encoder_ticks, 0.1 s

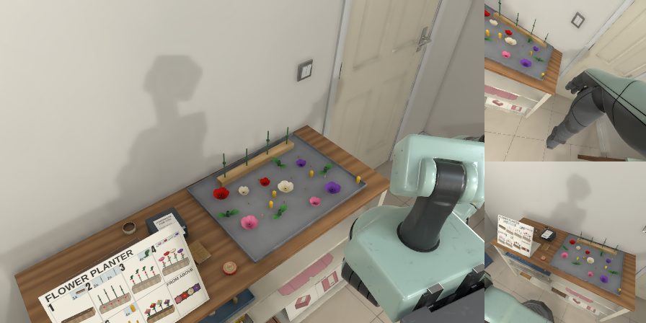R joints 72 59 74 39 -114 -50, 397 -595 286, 0 0 -100, 100 0 0, 115, tips 19 -13 148, 27 125 149, 5 126 150, -16 126 145. Torso joints 595. Base. Camera -233 428 1215, 68 -28 -67, -38 -92 -1
2873,2717,2891,2493,748,1479,115,19,-13,148,27,125,149,5,126,150,-16,126,145,595,0,0,2048

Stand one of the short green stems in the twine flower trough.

2873,2718,2891,2492,748,1479,115,19,-13,148,27,125,149,5,126,150,-16,126,145,595,48,0,2048
